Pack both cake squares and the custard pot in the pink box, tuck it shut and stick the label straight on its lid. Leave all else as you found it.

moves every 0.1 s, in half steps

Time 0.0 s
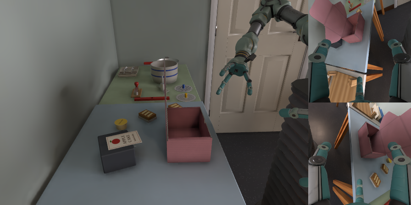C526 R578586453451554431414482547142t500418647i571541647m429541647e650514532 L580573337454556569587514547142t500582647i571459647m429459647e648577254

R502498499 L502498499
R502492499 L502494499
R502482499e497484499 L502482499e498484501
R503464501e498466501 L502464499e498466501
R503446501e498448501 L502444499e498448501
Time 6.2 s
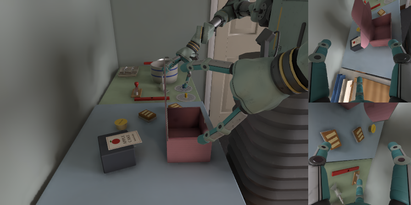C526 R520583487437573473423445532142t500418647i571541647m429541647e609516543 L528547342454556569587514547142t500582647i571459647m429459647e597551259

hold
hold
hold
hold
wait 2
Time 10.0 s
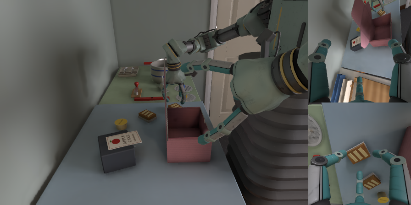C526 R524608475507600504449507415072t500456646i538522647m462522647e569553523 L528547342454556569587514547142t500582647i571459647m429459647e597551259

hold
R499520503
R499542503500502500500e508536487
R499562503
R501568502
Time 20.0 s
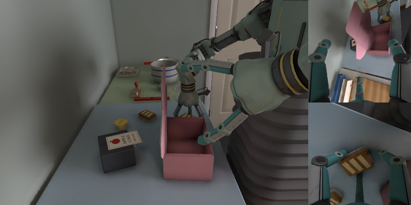C526 R536623448506600505476507403071t500456647i538522647m462522647e560563510 L528547341454556569587514547142t500582647i571459647m429459647e597551259

R503500501
hold
hold
R501500504499502498500t500509500i492496500m507496500
R497500505499504498500t500502500i497499500m502499500
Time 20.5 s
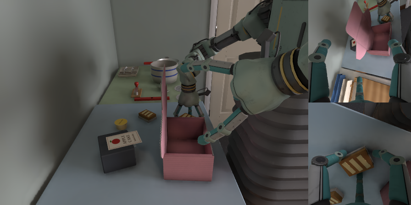C526 R535623448505600506476508403069t500457647i537521647m463522647e559563509 L528547342454556569587514547142t500582647i571459647m429459647e597551259

Rt500505499i493496499m507496499
R499500504t500505499i493496498m507495499
hold
hold
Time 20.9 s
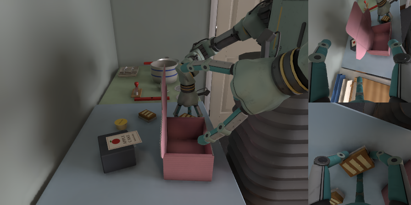C526 R535623449506600506475507404059t500462646i532518646m467520646e559563510 L528547341454556569587514547142t500582647i571459647m429459647e597551259

Rt500505499m506496499
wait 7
R503496501
R503494501
R503488501
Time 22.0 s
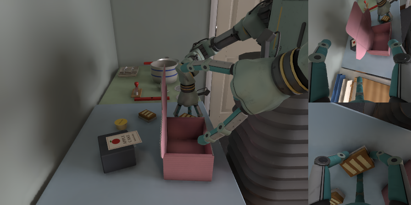C526 R535623449506600506475508404058t500463646i532518646m468520646e559562510 L528547342454556569587514547142t500582647i571459647m429459647e597551259

R501482502i495497499
R501476502
R503472501
R503472501i495497499
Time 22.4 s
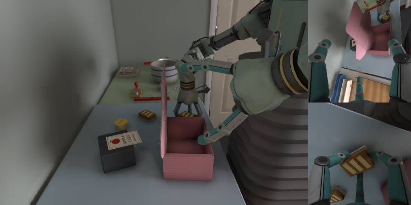C526 R535620449506600506475507404058t500463646i531518646m468520646e558561510 L528547342454556569587514547142t500582647i571459647m429459647e597551259

R503474501
R503482501
hold
Rm505496499
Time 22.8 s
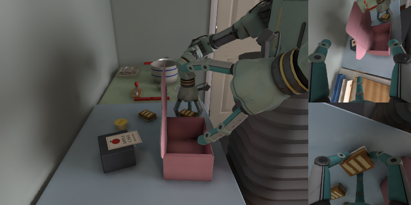C526 R535617449506600506475508404057t500463646i531518646m469519646e557558511 L528547342454556569587514547142t500582647i571459647m429459647e597551259

Rt500505499
Rm505496499
Ri496497499
hold
Rt500505499
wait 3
R503498501
hold
hold
R503464495500494500500t500506499i494497499m506495499
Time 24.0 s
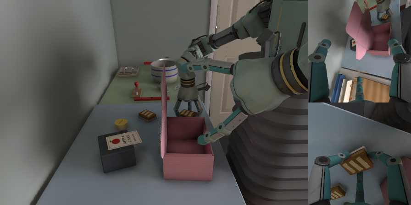C526 R535617449506600506475508404055t500463646i530517646m469519646e557558511 L528547342454556569587514547142t500582647i571459647m429459647e597551259

R499430484498484501500
R492396461497464503500
R486384437497442505500t500506499i494496498m507495498e420436454
R483384413499424504500t500507499e405438425
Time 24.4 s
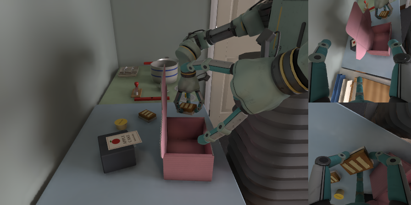C526 R534603443504600506493506400055t500464647i529517646m469519647e550551509 L528547342454556569587514547142t500582647i571459647m429459647e597551259

R479392395501412504500
R476410379503408501500
R475434367506408500500
R469462363510414499500i494496498e419478345
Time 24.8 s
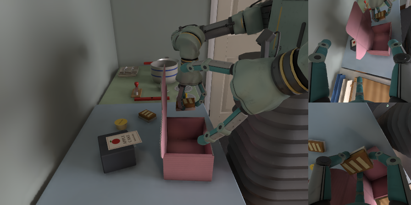C526 R530590425500600508540508409054t500464647i529517646m469519647e535542492 L528547341454556569587514547142t500582647i571459647m429459647e597551259

R464486367512424498500e439498339
R461508384512440498500
R467522408510454499500
R477520442508472499500
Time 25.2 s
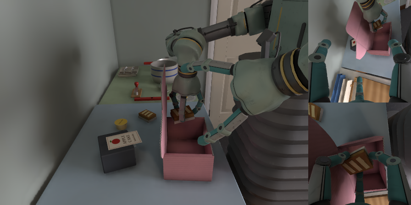C526 R524591407497599515567513427054t500464647i529517646m469519647e527542470 L528547341454556569587514547142t500582647i571459647m429459647e597551259

hold
hold
hold
R501498502498500501500
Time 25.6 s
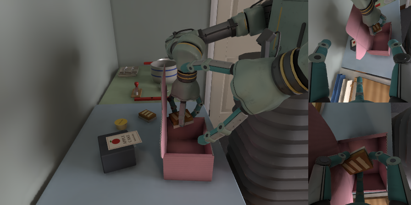C526 R523592405497599516570514430054t500464647i529517646m469519647e526543465 L528547342454556569587514547142t500582647i571459647m429459647e597551259

hold
R503498501
hold
hold
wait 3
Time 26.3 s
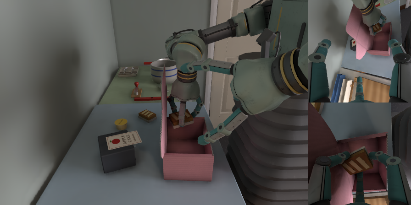C526 R523592405497599515570513430054t500464647i529517646m469519647e526544465 L528547341454556569587514547142t500582647i571459647m429459647e597551259

R501526504500498500500
R501556504
R501588504501498502500
R503604503
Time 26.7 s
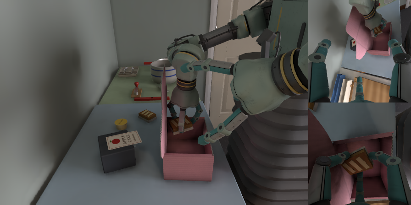C526 R522601405497599516570513430054t500464647i529517646m469519647e528550465 L528547341454556569587514547142t500582647i571459647m429459647e597551259

R503608501
R503604501
R503590501e556594493
R503572503
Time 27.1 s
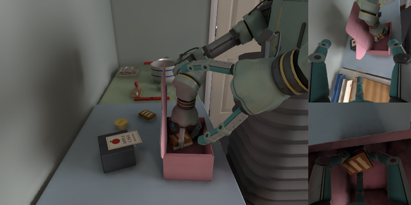C526 R522617405496599516570514430054t500464647i529517646m469519647e536565464 L528547341454556569587514547142t500582647i571459647m429459647e597551259

R503546503
hold
hold
Ri494497499
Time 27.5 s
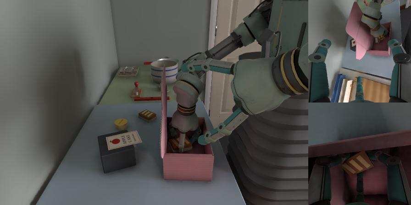C526 R522621405496599516570514430053t500464647i529516646m471519646e540571464 L528547341454556569587514547142t500582647i571459647m429459647e597551259

R503502501
Rm506495499
hold
Rt500507498
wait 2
Rt500506499i495498499m505495499
Rt500502499i499501500m501498500
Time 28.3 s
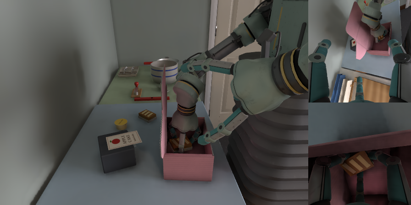C526 R522621405495599515570514430053t500464647i529516646m471519646e540571464 L528547341454556569587514547142t500582647i571459647m429459647e597551259

Rt500497500i505504501m495501501
Rt500496500i506505501m494502501
Rt500496500i507505501m493502501
Ri504502500
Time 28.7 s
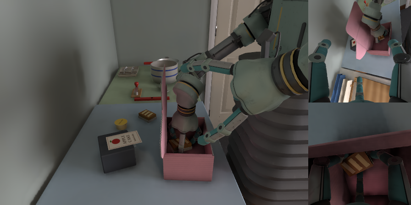C526 R522621405496599516570514430062t500460647i534520647m467520646e540571464 L528547341454556569587514547142t500582647i571459647m429459647e597551259

R503498501m495501501
hold
R503484501t500501500m496502501
R503458501m495502500
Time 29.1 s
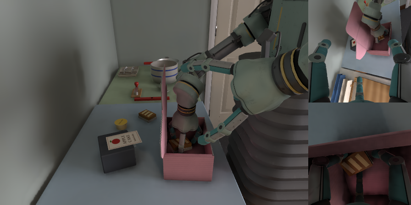C526 R523621405496599516570514430066t500458647i536520647m465520647e540571464 L528547341454556569587514547142t500582647i571459647m429459647e597551259

R501426502m497501500
R501400502m501500500
R503384503e442396508
R504374505498500501500e446386507
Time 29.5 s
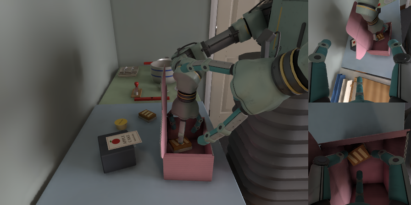C526 R522609405495599515570514430067t500459647i536520647m463521647e533559465 L528547341454556569587514547142t500582647i571459647m429459647e597551259

R516384531495508504500m502499500e463400535
R533408571488520510500e489422583
R549442615484532516500e523458633
R556474644481540519500e557494667
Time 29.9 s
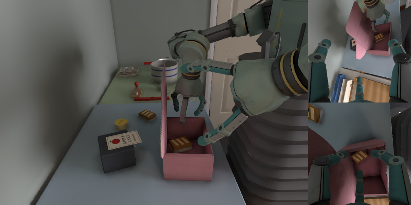C526 R526593415491599511562514423066t500459647i536520647m464520647e529546475 L528547341454556569587514547142t500582647i571459647m429459647e597551259

R548492659479546519500e589516682
R537504664478548517500e617530685
R515508665480552515500e640534678
R489510663481554512500e652526662
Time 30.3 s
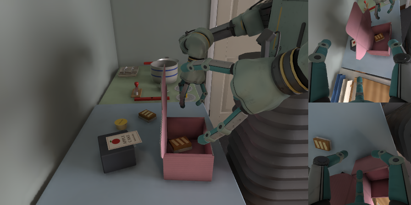C526 R531594439484599502539508408066t500459647i536520647m465520647e544549503 L528547342454556569587514547142t500582647i571459647m429459647e597551259

R453514651482558508500e639518628
R415520630482562504500e604514584
R383526600482564497500e553516534
R358528568484562490500
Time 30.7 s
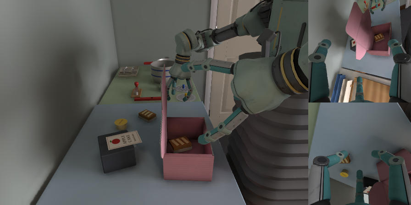C526 R521596457482598498512500401066t500459647i536520647m465520647e562552519 L528547342454556569587514547142t500582647i571459647m429459647e597552259

R346530543485558486500
R343530522488552483500
R361534511491544484500
R386542505493534485500
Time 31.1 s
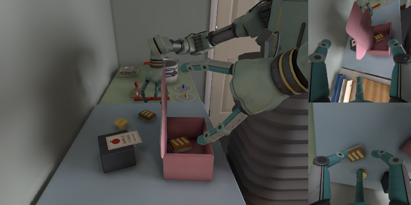C526 R496602463491599495480493402066t500459647i536520647m465520647e555553512 L527547342454556569587514547142t500582647i571459647m429459647e597551259

R422540499495524491500
hold
R482512497
hold
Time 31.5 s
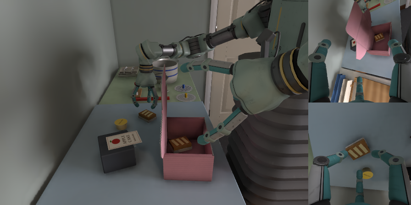C526 R488607463494600494473492404066t500459647i536520647m465520647e550555506 L528547342454556569587514547142t500582647i571459647m429459647e597551259

hold
hold
hold
R506520498500502500500t500497500i502502500m497502500
R510542497e508532485
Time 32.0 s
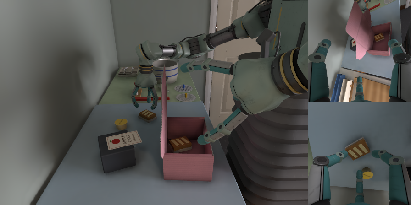C526 R488607462493600494472492404066t500459647i536521647m464521647e550556505 L528547342454556569587514547142t500582647i571459647m429459647e597551259

R510562499
R508568499500502500500
R504564501
R502554499
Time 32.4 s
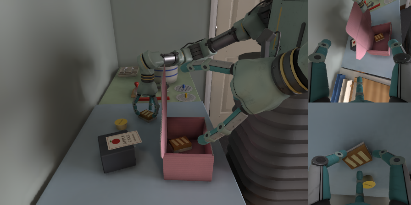C526 R489618462494600494471493405071t500456647i538522647m462522647e552562503 L528547342454556569587514547142t500582647i571459647m429459647e597551259

R502534499
R503518501
hold
R503500501
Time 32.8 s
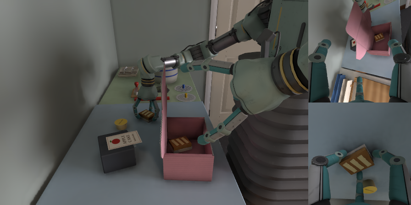C526 R489622462494600494471493405071t500456647i538522647m462522647e553564502 L528547342454556569587514547142t500582647i571459647m429459647e597551259

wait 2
Rt500509500i493495500m508495500
Rt500512500i490494500m511494500
Rt500512500i490494500m511494500
Rt500503499i496498499m504497499
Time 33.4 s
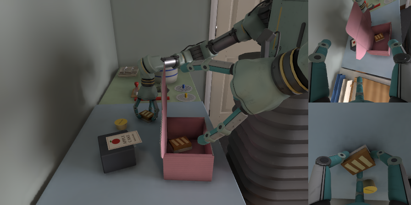C526 R489622462494600494471493405059t500463648i533519647m467520648e553564502 L528547342454556569587514547142t500582647i571459647m429459647e597551259

Rt500508498i490494497m510494497
Ri489494497m511493497
R503496501t500509498
R503490501m510494497
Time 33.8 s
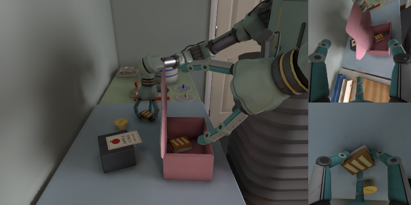C526 R489622462494600494471493405057t500464647i532518647m468519647e553564502 L528547342454556569587514547142t500582647i571459647m429459647e597551259

R503478501
R504460501
R521438500
R548414499497498503500
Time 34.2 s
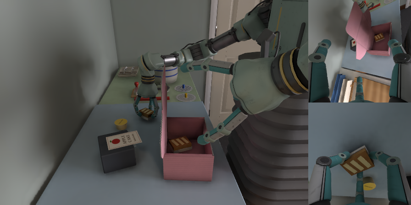C526 R489619462494600494471493405055t500465647i530518647m469519647e553562503 L528547342454556569587514547142t500582647i571459647m429459647e597551259

R581402497494496506500
R610404495492494509500
R629414489491492511500e563464579
R636422480491492511500e564468570
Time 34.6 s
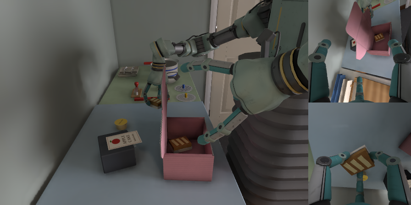C526 R500605461490599492473489404055t500465647i530517647m469519647e559555515 L528547342454556569587514547142t500582647i571459647m429459647e597551259

R636428465490490509500
R630432448490490507500
R617438425492486507500
R599446402493484504500
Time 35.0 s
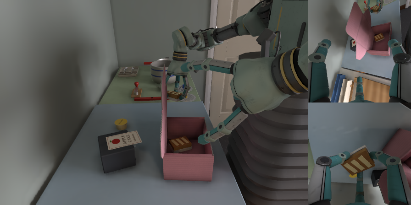C526 R522593454484598486479483404054t500465647i530517647m469519647e566550522 L528547342454556569587514547142t500582647i571459647m429459647e597551259

R575458380496482501500
R549468365500482500500e389498407
R527478353501482497500e377504382
R509486348503480497500e378506358
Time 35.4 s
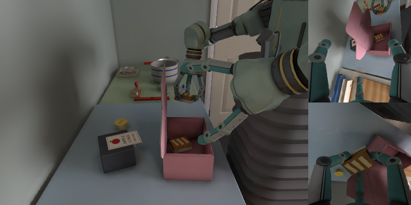C526 R531588435485597483489481402054t500465647i530517647m469519647e552550511 L528547342454556569587514547142t500582647i571459647m429459647e597551259

R495492346503480497500i493496498
R485496347503482497500
R477500348503484497500
R469502350503484497500e436504344
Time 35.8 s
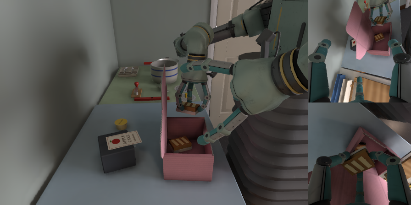C526 R530587411489598484498484401054t500465647i530517647m469519647e535549488 L528547341454556569587514547142t500582647i571459647m429459647e597551259

R462504355503484497500e452508347
R458506360503486497500e466512353
R458510375503488497500e479514368
R462514394503490497500e489516386
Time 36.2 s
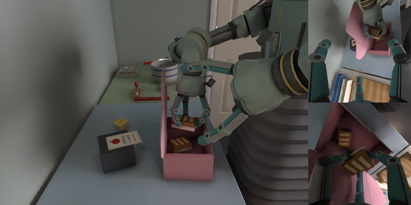C526 R523589389492599486505486401054t500465647i530517647m469519647e529550465 L528547341454556569587514547142t500582647i571459647m429459647e597551259

R474514424e499518416
R486508456
hold
R499498496
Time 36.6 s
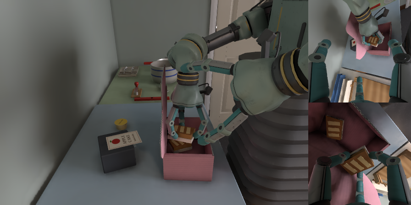C526 R520591380494599487508487401054t500465647i530517647m469519647e528552455 L528547341454556569587514547142t500582647i571459647m429459647e597551259

hold
hold
hold
R503518503498504501500
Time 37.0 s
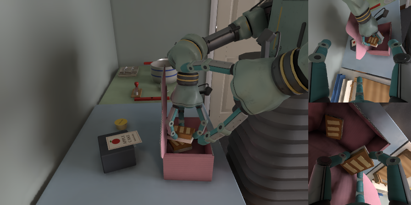C526 R520591379493599486508487401054t500465647i530517647m469519647e528552455 L528547341454556569587514547142t500582647i571459647m429459647e597551259

R506540505498506501500
R506568506
R504584505e540578500
R504592505e547584498
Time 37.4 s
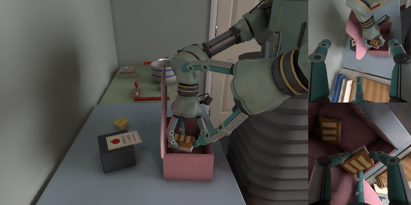C526 R520601380493599486505486401054t500465647i530517647m469519647e532559456 L528547341454556569587514547142t500582647i571459647m429459647e597551259

R503594503
R503588501
R503580501
R503568501
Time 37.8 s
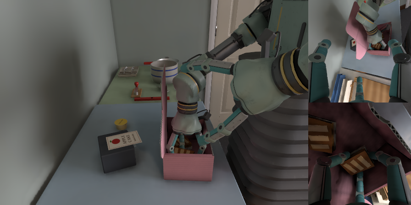C526 R520613380493599486505486401054t500465647i530517647m469519647e539571455 L528547341454556569587514547142t500582647i571459647m429459647e597551259

R503554503
R503534501
hold
hold
